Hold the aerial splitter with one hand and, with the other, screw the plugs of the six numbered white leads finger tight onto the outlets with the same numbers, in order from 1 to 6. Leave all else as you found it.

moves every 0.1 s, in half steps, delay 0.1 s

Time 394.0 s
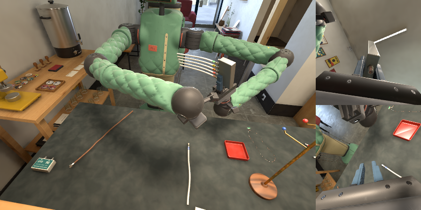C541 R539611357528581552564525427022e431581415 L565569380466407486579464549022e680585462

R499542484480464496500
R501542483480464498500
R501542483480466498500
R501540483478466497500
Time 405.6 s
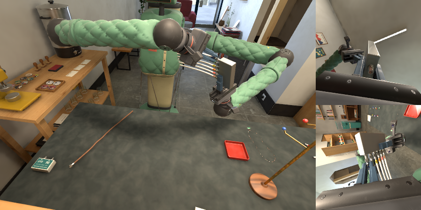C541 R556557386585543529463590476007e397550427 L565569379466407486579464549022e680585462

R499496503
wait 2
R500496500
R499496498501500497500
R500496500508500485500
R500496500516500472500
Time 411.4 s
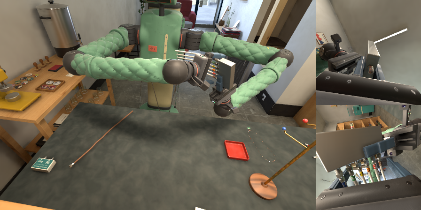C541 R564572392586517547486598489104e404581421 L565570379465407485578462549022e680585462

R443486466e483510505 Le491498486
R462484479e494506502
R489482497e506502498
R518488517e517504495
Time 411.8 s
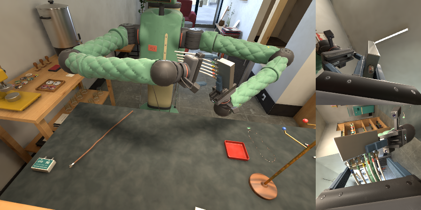C541 R555570386586517547486598489104e399580422 L565570379465408485578462550022e680584462

R542500533e532508488 L499494503
R555508541e539512485 Le497506490
R550504539e536506489
R531516526
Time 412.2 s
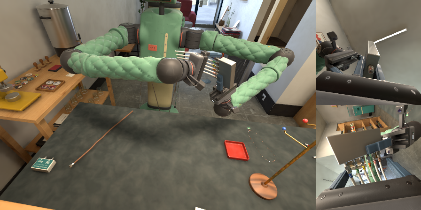C541 R562569390586517547486599490103e402579421 L565569379466407486579464549022e680584462

R505508503
R476504484
R453496471 L497494503
R440488464
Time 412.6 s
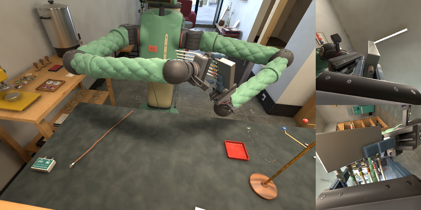C541 R564572392586517547486598489104e404580420 L565570379465407485578462549022e680585462

R443486466
R461484477
R487482498
R518490517 L501494504
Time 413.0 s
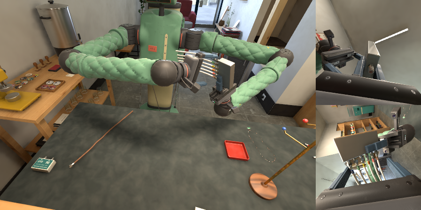C541 R555570385586517547486598489104e399580422 L565570379465407485578463550022e680585463

R542498533
R553506540
R551508541
R531512524
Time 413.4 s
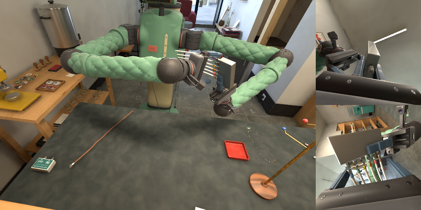C541 R562570390586517547486598490103e403580421 L566569380466407486579464549022e680585462

R506512505
R474504485 L494494502
R453494471e487506504
R442488462e481508506
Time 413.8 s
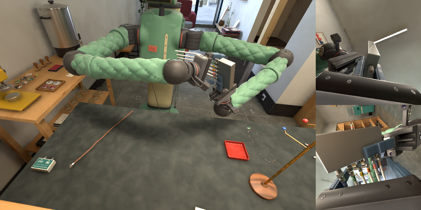C541 R564572392586517547486598489104e404581420 L565570379465407485579463549022e680585462

R443486466e483508505 Le491498486
R462484480e492506502
R484482495e504504499 L501492504
R497482503e510502497
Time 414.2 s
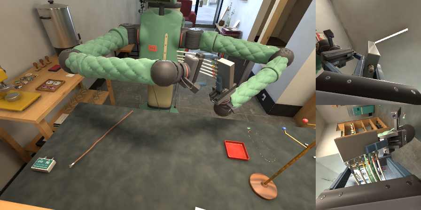C541 R555570385586517547486598489103e399580422 L565570379465408485578462550022e680584462

Re510506497
hold
R497494503
hold
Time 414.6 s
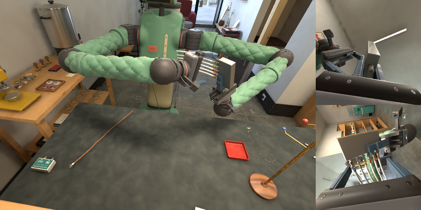C541 R555568385586517547486598490103e399579422 L565569379466407486579464549022e680585462

hold
R520502517
R544506532
R558508543
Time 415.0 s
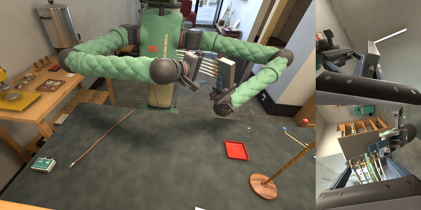C541 R555568386586517547486599490103e399580422 L565569379466407486579464549022e680585462

R552508538
R528512523
R504514505
R474504485
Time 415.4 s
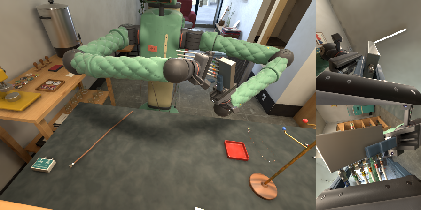C541 R566571393586517547486598490103e405580420 L566569380466407486579464549022e680585462

R453494471
R442486462
R443486466 L499492504
R464484480
